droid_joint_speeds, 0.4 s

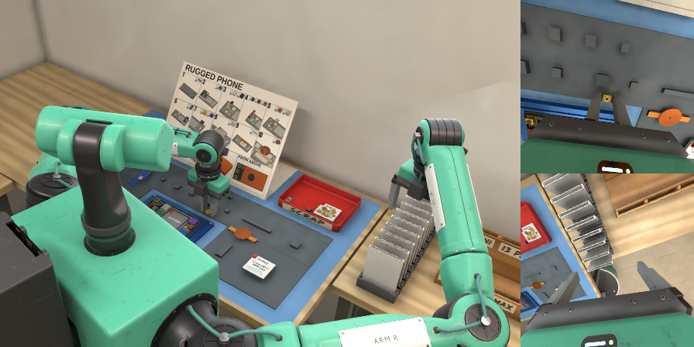R joints 90 37 -65 85 -93 115 -133, 648 -246 237, 0 0 -100, 0 -100 0, 110. L joints 75 58 -81 117 81 -90 69, 503 277 13, -1 0 -100, 18 -98 0, 22. Torso joints 530. Base. Camera -246 -593 996, 59 54 -60, 70 -72 5

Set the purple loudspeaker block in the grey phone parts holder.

[0.00, 0.00, 0.00, 0.00, 0.00, 0.00, 0.00, 0.00, 0.06, 0.02, 0.05, 0.06, 0.08, -0.08, 0.03, 0.80, 0.000, 0.000, 0.000, 0.000]
